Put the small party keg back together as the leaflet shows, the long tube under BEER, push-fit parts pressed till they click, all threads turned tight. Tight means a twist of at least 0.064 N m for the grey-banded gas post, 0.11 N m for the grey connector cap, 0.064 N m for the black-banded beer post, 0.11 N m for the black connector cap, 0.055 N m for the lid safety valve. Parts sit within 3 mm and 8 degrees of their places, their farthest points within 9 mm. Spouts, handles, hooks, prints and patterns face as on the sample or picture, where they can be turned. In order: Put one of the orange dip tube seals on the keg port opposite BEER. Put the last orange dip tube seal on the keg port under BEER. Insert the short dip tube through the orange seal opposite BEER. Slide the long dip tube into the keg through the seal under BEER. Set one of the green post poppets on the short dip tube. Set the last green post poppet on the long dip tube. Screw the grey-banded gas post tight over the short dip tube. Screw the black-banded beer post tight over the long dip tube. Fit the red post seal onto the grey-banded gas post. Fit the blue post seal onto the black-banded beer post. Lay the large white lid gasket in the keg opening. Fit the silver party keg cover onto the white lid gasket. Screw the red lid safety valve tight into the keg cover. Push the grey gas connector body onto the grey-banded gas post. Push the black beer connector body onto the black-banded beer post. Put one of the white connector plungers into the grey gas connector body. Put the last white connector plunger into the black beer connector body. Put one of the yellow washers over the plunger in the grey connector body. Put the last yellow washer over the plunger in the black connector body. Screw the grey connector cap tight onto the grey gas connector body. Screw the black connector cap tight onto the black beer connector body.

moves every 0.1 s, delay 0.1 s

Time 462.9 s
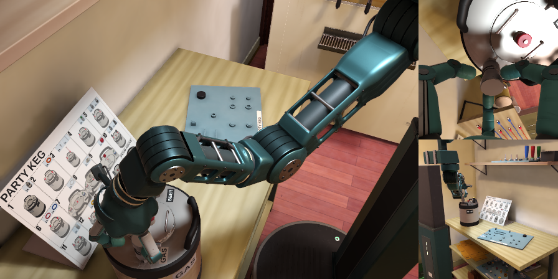C547 R467654329500600500598500519041t500472637i525514637m475515637e531631364

R516500498
R515500508
R502500514
R489501513
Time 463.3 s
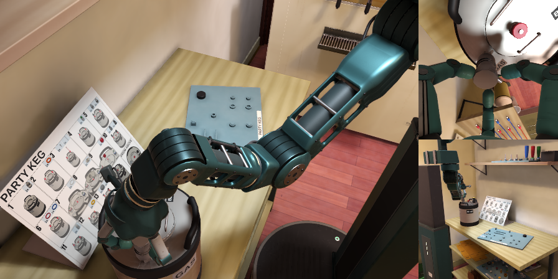C547 R471654331500600499598501519042t500469637i525514637m475514637e533635365

R485501503
R487500491
R498500485
R509500487
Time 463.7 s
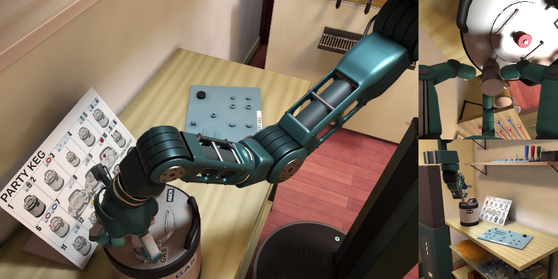C547 R467654329500600500598500519041t500472637i525515637m475515637e531631364

R516500498
R515500508
R503500514
R490501513
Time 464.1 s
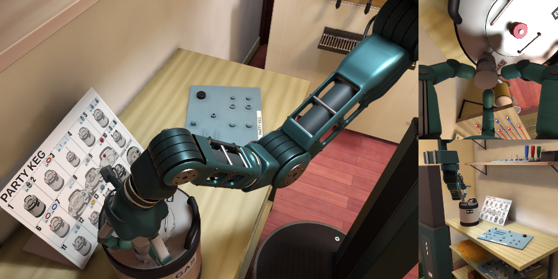C547 R471654331500600499598501519042t500469637i525514637m475514637e533635365

R485501503
R486499492
R496499492
R506500497
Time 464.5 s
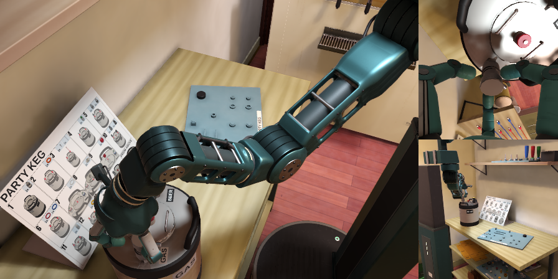C547 R467654330500600500598500519041t500472637i525514636m474515637e531631364

R509501501
hold
hold
hold
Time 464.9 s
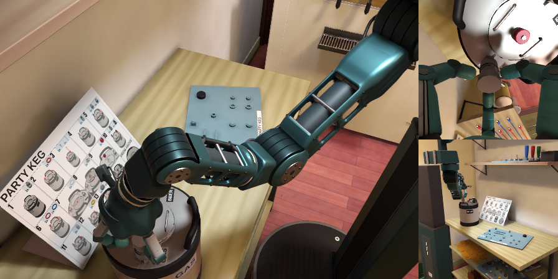C547 R469654330500600499598500519040t500472637i525514636m475514637e532633364

R500501499t500503500i498499500m503498500
R500500499500501500500t500505500i496498500m505497500
Ri496498500
R501500500500506500500t500504500i496498500m502499500
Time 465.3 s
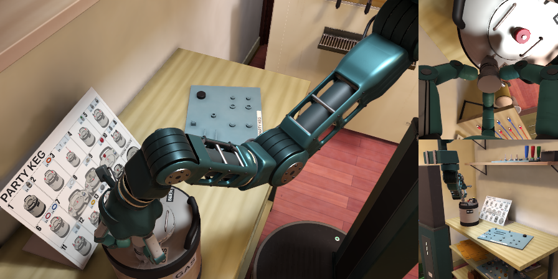C547 R469655330500600500598500518033t500476637i522513637m479512637e532633364

R500500500500526500500t500503500i500500499m500500499
R500500500500544500500t500499499i498499498m503498498
R500500499500536500500t500501498i495497497m506497497
R500499499501516500500t500503497i493496496m508495496
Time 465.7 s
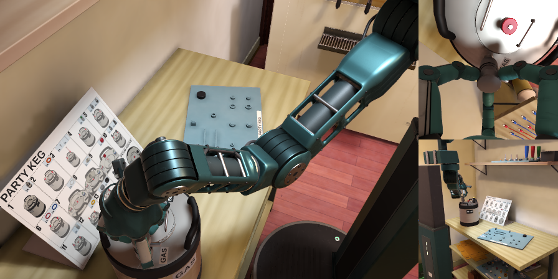C547 R469655330500600499597500475031t500476636i521512636m480512636e532630360

Rt500503498i494497497m506497497
Rt500503498i494496497
Rm506497497
hold
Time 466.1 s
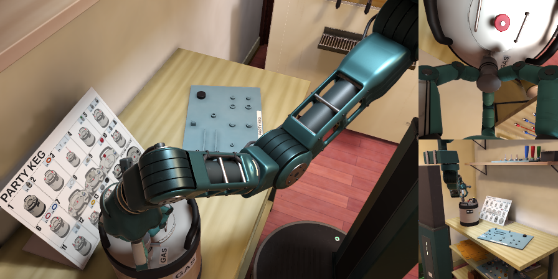C547 R469655330500600500596500473030t500477635i521512636m481511636e532629359

R499499500500502501500t500506497i490494495m509495495
R499499500500506500500t500507496i489493493m511494493
R500499500500512500500
R500499500500520500500i489493493
R500499500500520500500
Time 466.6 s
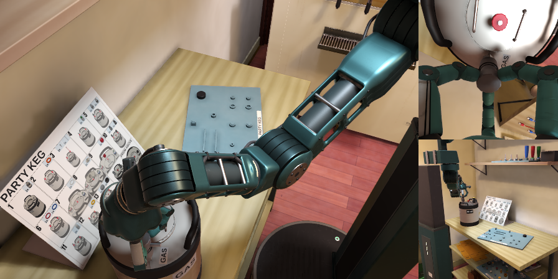C547 R469655330500600500592500462029t500478635i520512636m481511636e532627358

R500499500500512500500
hold
hold
hold
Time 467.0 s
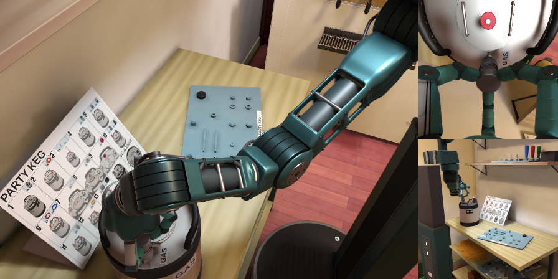C547 R469655330500600500586500449029t500478635i520512636m481511636e532625357

hold
R500498500
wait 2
R500498500500504500500
R500498500500509500500
R500498500500517500500
R500498500500522500500
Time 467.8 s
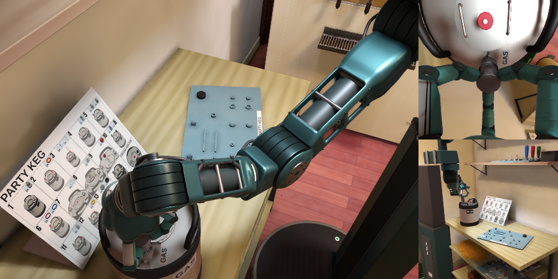C547 R469655330500600500579500439029t500478635i520512636m481511636e531623356

R500498500500516500500
R500498500500508500500
hold
hold
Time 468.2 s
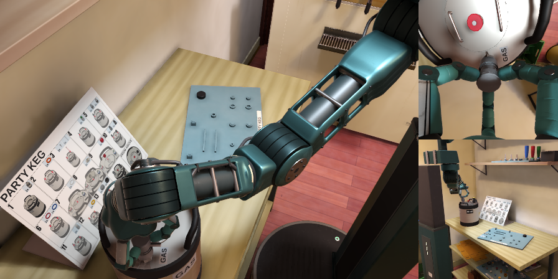C547 R469655330500600500571500429029t500477636i521512636m481511636e530621355

Rt500505497i491494495m508495495
Rt500502499i497498499m503498499
Rt500499500i501500500m499500500
Rt500499500
Rt500498499i501500499m498501499
Rt500498499i501501499m498501499
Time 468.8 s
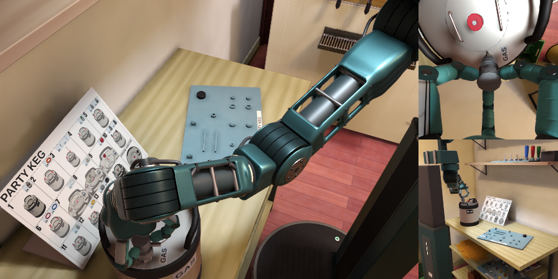C547 R469654330500600500570500429033t500476636i523513637m479512637e530620355

Rt500494500i504502500m495503500
Ri504503500m495503501
Ri503502500m496502500
Rm498501500
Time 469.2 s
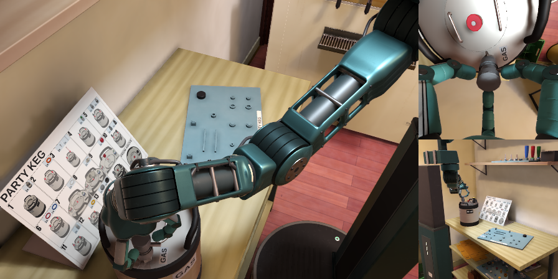C547 R469654330500600500570500428043t500470636i526515637m475515637e530620355

hold
hold
R500498501
R498490505
R494481511
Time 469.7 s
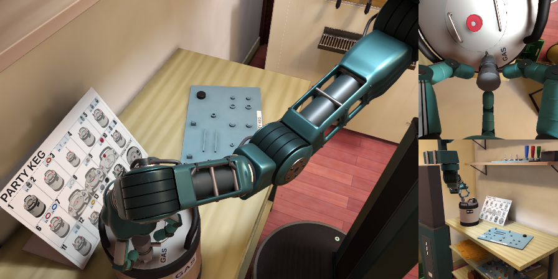C547 R469653330500600500570500428045t500469636i527516636m474515636e530620356

R485481525500501500500
R479488539500502500500
R474496551500503500500
R474500556500503500500
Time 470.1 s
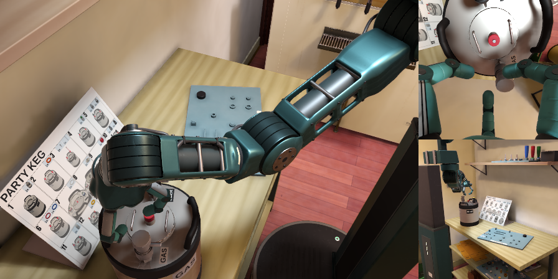C547 R461648344500600500568500427045t500469636i527516636m474515636e524618363

R476503559500502500500
R479506559500502500500
R482510559500502500500
R485514559500503500500
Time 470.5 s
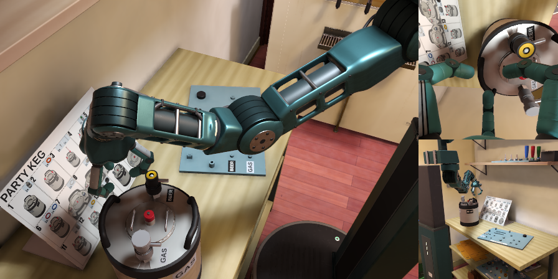C547 R452650368500600499566499424045t500469636i527516636m474515636e519621376

R487519559500503500500
R489521559
R492521559501502501500
R495521559501503501500
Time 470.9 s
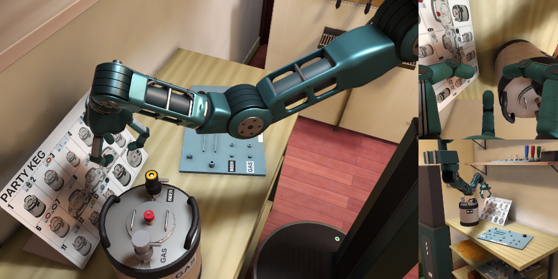C547 R447658392500600499563499422045t500469636i527516636m474515636e517626390

R498521559500503500500
R500521559500502500500
R503521559500502500500
R505521559500503500500
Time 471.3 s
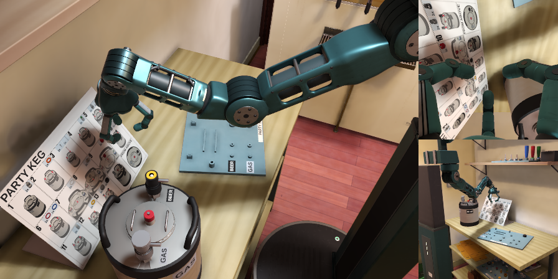C547 R446667417500600499560499420045t500469636i527516636m474515636e519631403

R508521559
R510521559501502501500
R512521558501502501500
R515521557500503500500
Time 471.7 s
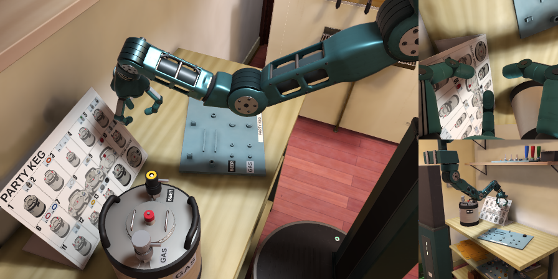C547 R449675441500600500558500418045t500469636i527516636m474515636e522635416

R517521557500503500500
R519521556
R521521555501502500500
R524520554501503500500
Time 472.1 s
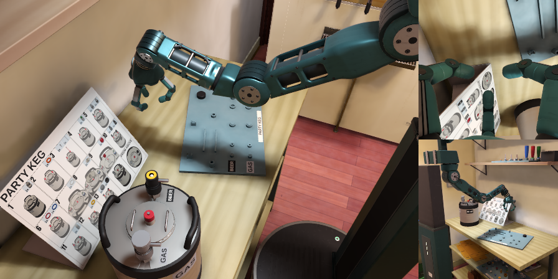C547 R457684464500600499555499416045t500469636i527516636m474515636e527637427

R527521553
R529521552500502501500
R530521551500502501500
R532520550500503500500
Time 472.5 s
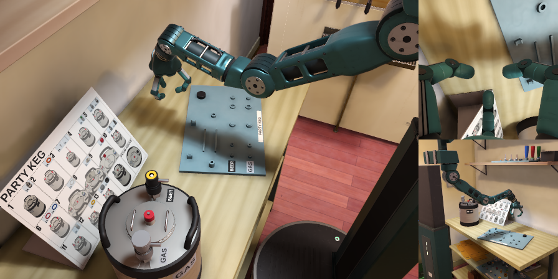C547 R468693486500600499552499415045t500469636i527516636m474515636e534639438

R534521548501503500500
R536520546501502500500
R536519542500502500500
R533517537500502500500
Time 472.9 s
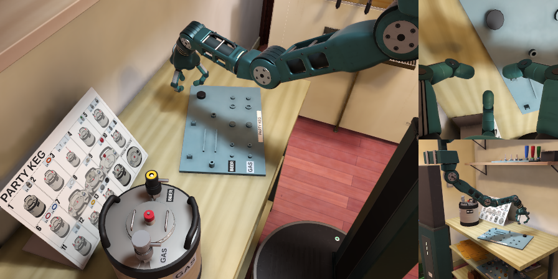C547 R482701505500600499549499413045t500469636i527516636m474515636e541639447

R527514529501502500500
R521511521
R512505512
hold
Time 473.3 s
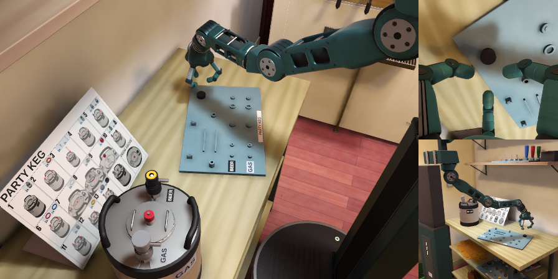C547 R491706514500600500547499412045t500469636i527516636m474515636e545638452

hold
hold
hold
hold
R500503500
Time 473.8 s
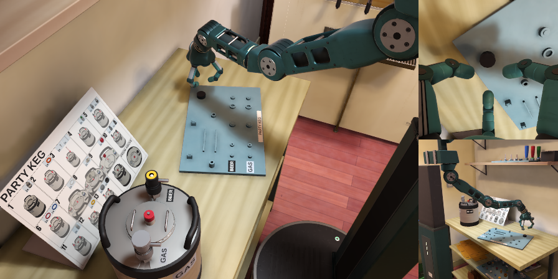C547 R491706514500600500548500412045t500469636i527516636m474515636e545638452

R500509500e500508500
R500517500e500517500
R500523500e500523500
R499522500e500523500
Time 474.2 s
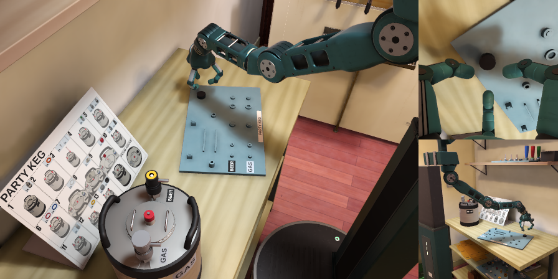C547 R491711514500600500548500412045t500469636i527516636m474515636e545644452

R500516500e500519500
R500507500e500510500
hold
hold
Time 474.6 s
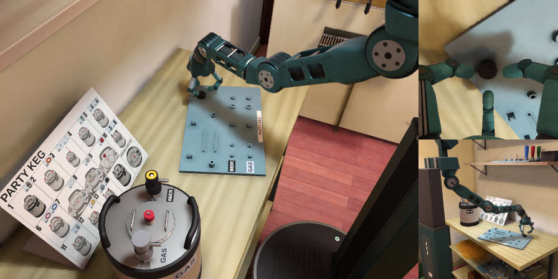C547 R491716515500600500548500412045t500469636i527516636m474515636e545649452

hold
hold
R499510500
R498518500
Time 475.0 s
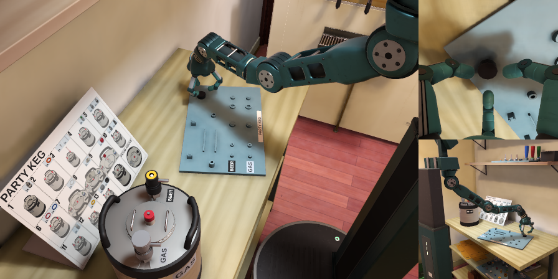C547 R491717515500600500548500412045t500469636i527516636m474515636e544648452

R499521500
R499516500
R500510499
R500503500
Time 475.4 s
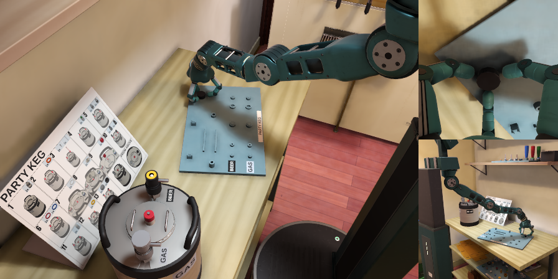C547 R490724515500600500548500412045t500469636i527516636m474515636e542644455

hold
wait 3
R500501500
hold
hold
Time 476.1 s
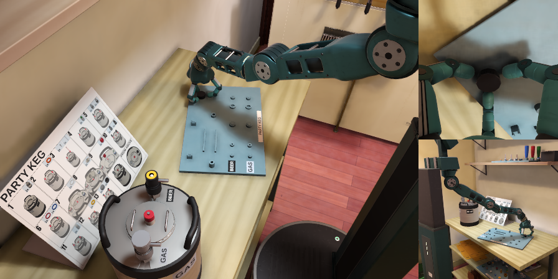C547 R490724515500600500548500412045t500469636i527516636m474515636e542643455

Rt500501500i498499500m502499500
Rt500503500i496498500m504498500
R500501500t500504500
Rt500505500i496498500m504498500
Ri496498501m504498501
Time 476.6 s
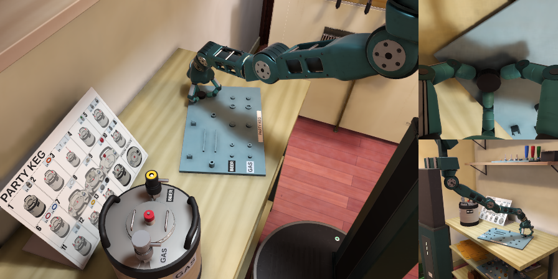C547 R490724515500600500548500412038t500473636i524514636m477513636e542643455

Rt500503501i496498501m504498501
Rt500503500i496498500m504498500
Rt500500499i498499499m502499499
Rt500503497i493496495m507496495
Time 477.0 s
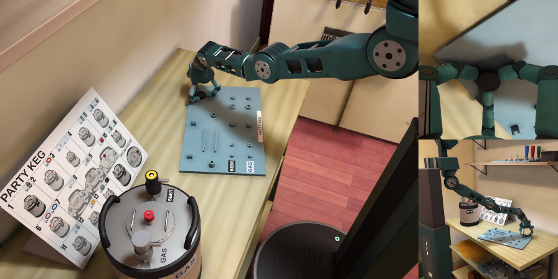C547 R490724515500600500548500412032t500476637i521512637m479512637e542643455

Rt500507495i488493492m511493492
Rt500508495i487493492m512493492
hold
Ri489493493
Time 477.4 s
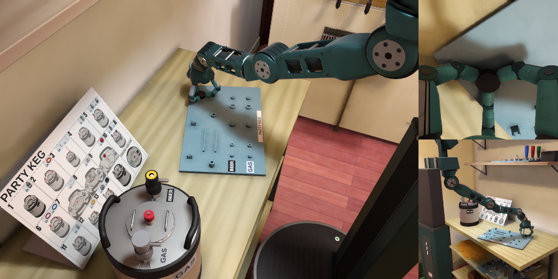C547 R490724515500600500548500412030t500476635i520511635m480511635e542643455

Rt500507497
hold
hold
R500496500e501497500
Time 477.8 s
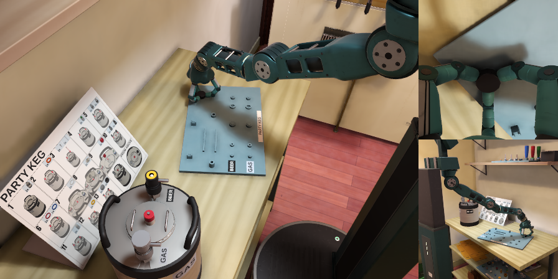C547 R490724515500600500548500412030t500476635i520511635m480511635e542643455

R500489500e501490500
R500480500e501483499
R500474500e502482498
R500473500e503484497
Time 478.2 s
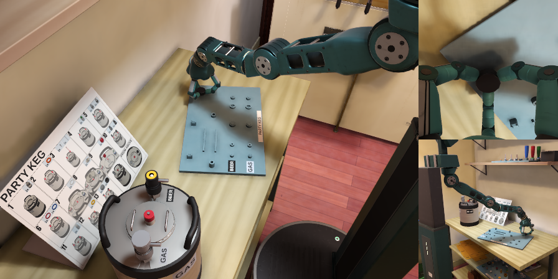C547 R490717515500600500548500412030t500476635i520511635m480511635e542638454

R500476499e502484498
R500479500e501481499
R500480500e500479500
R500480500e500478501
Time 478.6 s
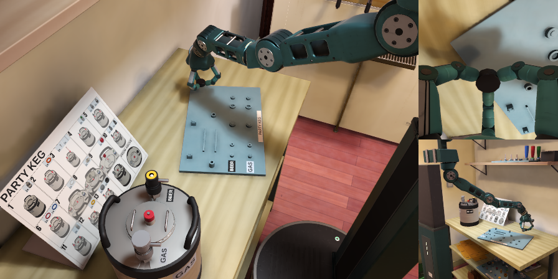C547 R490708515500600500548500412030t500476635i520511635m480511635e543630454

R500479500e500478500
R500479500e500478500
R500479500e500478500
R500483500e499475502
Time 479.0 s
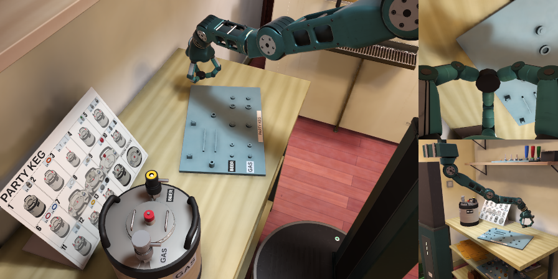C547 R490699515500600500548500412030t500476635i520511635m480511635e542622454

R500490500e497477503
Re498488502
hold
hold
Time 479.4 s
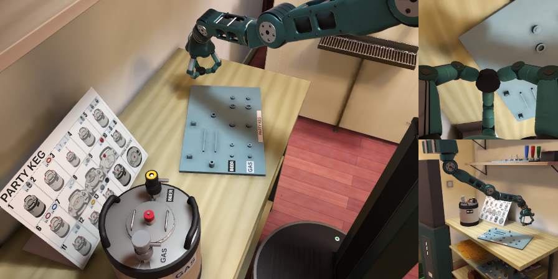C547 R490697515500600500548500412030t500476635i520511635m480511635e542616455

hold
R499499498
R492496490500498501500
R484491480500495501500
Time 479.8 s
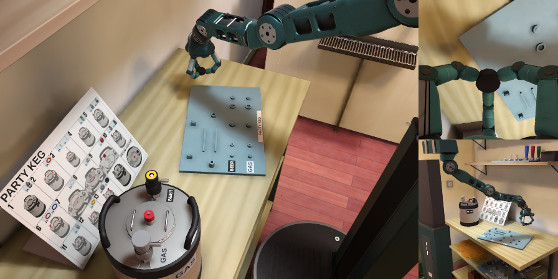C547 R489696513500600500548500412030t500476635i520511635m480511635e542618453

R476486469500492500500
R471482461500491500500
R468480453500489500500
R468479449500489500500
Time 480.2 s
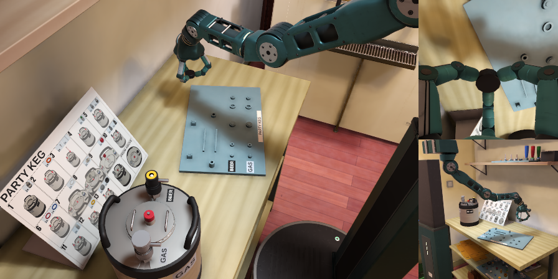C547 R478690498499600500559501419030t500476635i520511635m480511635e541625443

R470478447500488499500
R472478446499488500500
R474479444499488500500
R477479443500488500500
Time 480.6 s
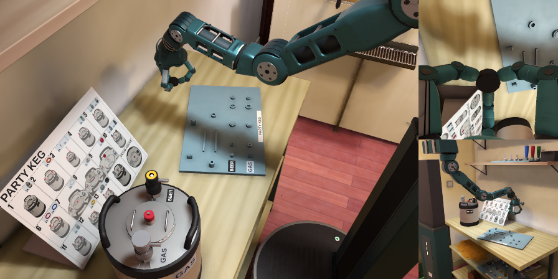C547 R467681476499600500572501430030t500476635i520511635m480511635e538629432

R479479442500488500500
R482478442499488500500
R485478441499487500500
R487479441499487500500
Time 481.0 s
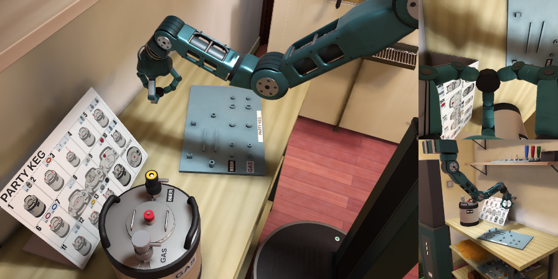C547 R460672452499600500583501444030t500476635i520511635m480511635e536631422

R490479440500488500500
R492478439500488499500t500507496i489493493m511492493
R496478439500487499500i489493493m511492493
R498478439499487500500i489493493m511492493
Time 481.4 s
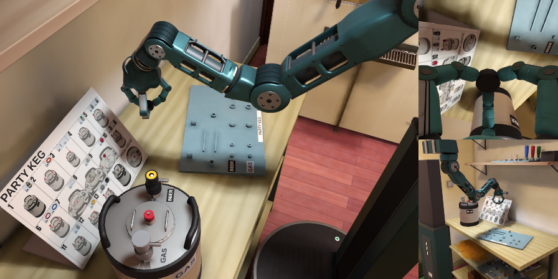C547 R457663427500600501591501460029t500476635i520511635m480511635e534631411

R501479439499487500500i489493493m511492493
R504479439499487500500i489493493m511492493
R507478440500487500500i489493493m511492493
R510478440500487500500i489493493m511492493
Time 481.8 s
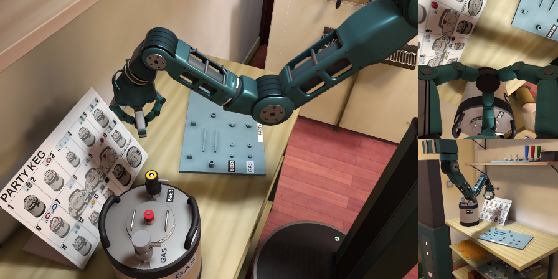C547 R459655402499600500597501477030t500476635i520511635m480511635e533631401

R512478440499487499500i489493493m511492493
R515479441499487499500i489493493m511492493
R517481446500488500500i489493493m511492493
R517483452500489500500i489493493m511492493
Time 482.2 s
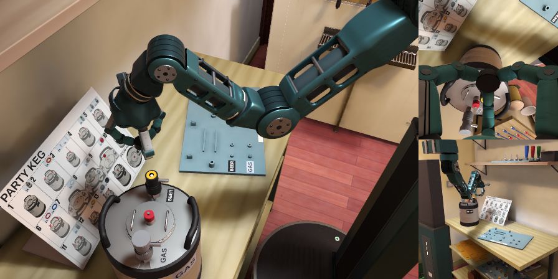C547 R465646378499600500600501495030t500476635i520511635m480511635e533630389

R514491464499491499500i489493493m511492493
R510499475499494499500i489493493m511492493
R505503488500497500500i489493493m511492493
R501501496500499500500i489493493m511492493
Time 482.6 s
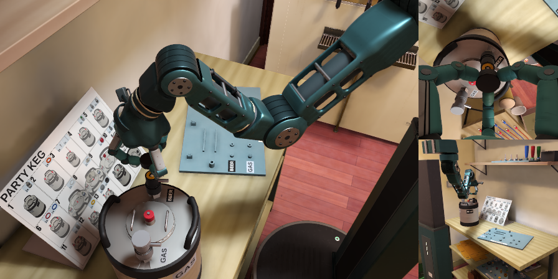C547 R470644367499600500600501505030t500476635i520511635m480511635e535630384

Ri489493493m511492493
Ri489493493m511492493
R500501501i489493493m511492493
R500508501i489493493m511492493
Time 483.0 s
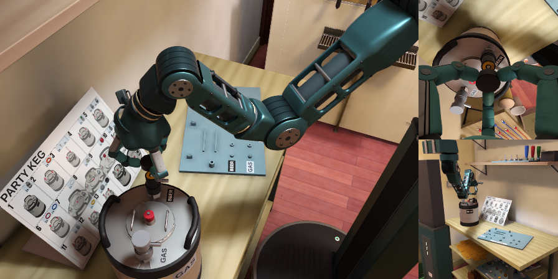C547 R470644367500600500600500505030t500476635i520511635m480511635e535630384

R500515501501500499500i489493493m511492493
R501519501i489493493m511492493
R500518500i489493493m511492493
R500515500i489493493m511492493
